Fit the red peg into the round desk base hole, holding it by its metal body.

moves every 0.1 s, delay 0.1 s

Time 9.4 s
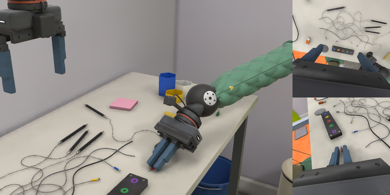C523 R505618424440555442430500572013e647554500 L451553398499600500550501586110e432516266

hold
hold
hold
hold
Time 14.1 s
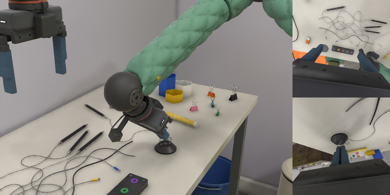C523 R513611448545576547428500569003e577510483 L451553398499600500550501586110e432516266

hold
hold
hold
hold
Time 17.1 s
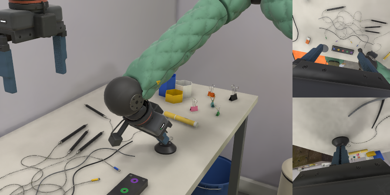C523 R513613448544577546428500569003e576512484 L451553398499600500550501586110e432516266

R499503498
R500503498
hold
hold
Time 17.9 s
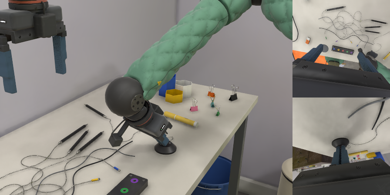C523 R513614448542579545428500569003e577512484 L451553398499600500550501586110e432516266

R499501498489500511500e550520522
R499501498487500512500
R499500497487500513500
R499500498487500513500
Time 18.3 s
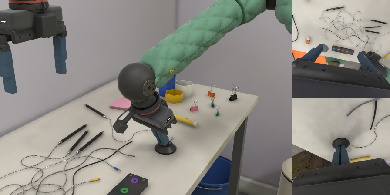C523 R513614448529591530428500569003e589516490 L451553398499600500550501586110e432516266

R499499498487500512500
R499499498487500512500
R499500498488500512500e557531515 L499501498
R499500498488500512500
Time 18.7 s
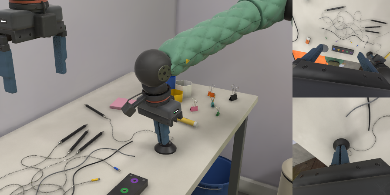C523 R513614448512599512428500569004e606524496 L451553398499600500550501586110e432516266

R499500498489500511500
R499502498493500507500
R499504498497500503500
R499505497
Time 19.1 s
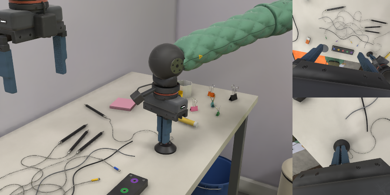C523 R513614448499600499428499569004e620531498 L451553398499600500550501586110e432516266

R499506498
R499506498
R499506498
R499506498
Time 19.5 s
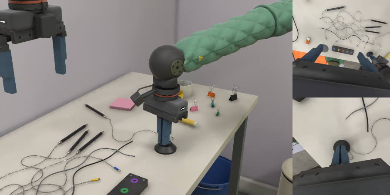C523 R512615448498600499428500569004e620532499 L451554398499600500550501586110e432516266

hold
R500505498
hold
R500506498
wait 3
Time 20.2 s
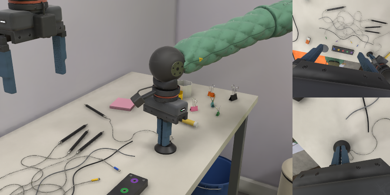C523 R512615447498600499428499569004e620532499 L451554398499600500550501586110e432516266

R499503498
R499501498
R499500498
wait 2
R499499498
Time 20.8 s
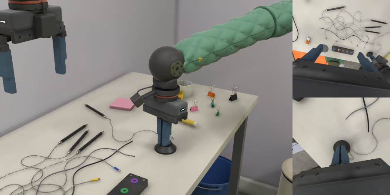C523 R512615447499600499428500569004e620532499 L451553398499600500550501586110e432516266

hold
hold
R499499498500500500511
hold
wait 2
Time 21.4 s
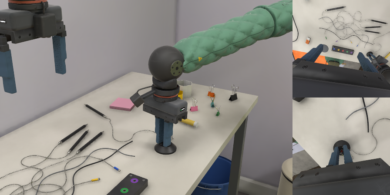C523 R512615447499600499428500569015e620532499 L451553398499600500550501586110e432516266

R500497499500500500510
R500490499
R500478498500500500515e520504500
R500464497e522499499
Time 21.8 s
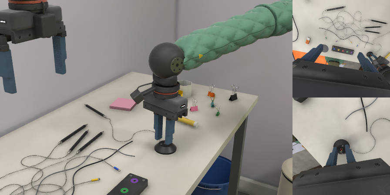C523 R512612448499600499428500569035e620532499 L451554398499600500550501586110e432516266

R499458498e523500499
R499461498e522503500
R499474498e520507501
R499488498
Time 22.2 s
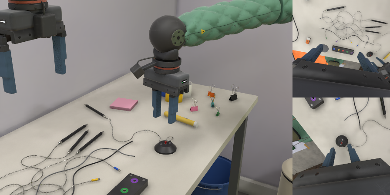C523 R512596447498600499428500569040e623526497 L451553398499600500550501586110e432516266

hold
hold
hold
hold
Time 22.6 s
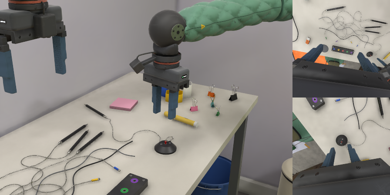C523 R512594447499600499428500569040e623524496 L451554398499600500550501586110e432516266

hold
hold
hold
hold
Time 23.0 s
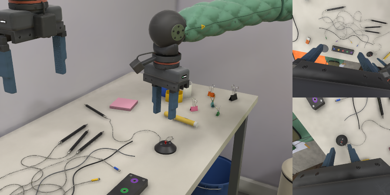C523 R512594447499600499428500569040e623524496 L451553398499600500550501586110e432516266

hold
hold
hold
hold
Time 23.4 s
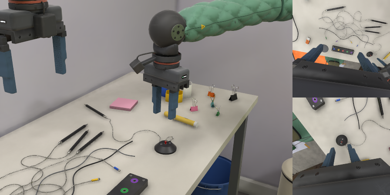C523 R512594447499600499428500569040e623524496 L451553398499600500550501586110e432516266

done
